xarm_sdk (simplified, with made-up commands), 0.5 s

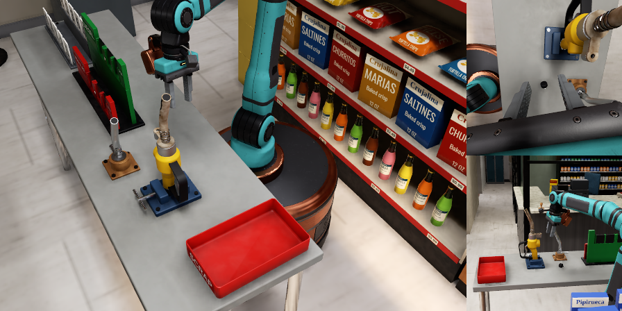R 350 340 1047, 2 19 -98, 82 55 13, 46. Camera 415 1374 1789, -14 -72 -68, -98 20 -1
arm.set_servo_cartesian([349.8, 339.6, 1047.2, 172.6, -8.3, 125.0])
arm.set_gripper_position(355)

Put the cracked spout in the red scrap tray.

arm.set_servo_cartesian([399.6, 422.6, 1102.3, 179.1, -36.3, 110.1])
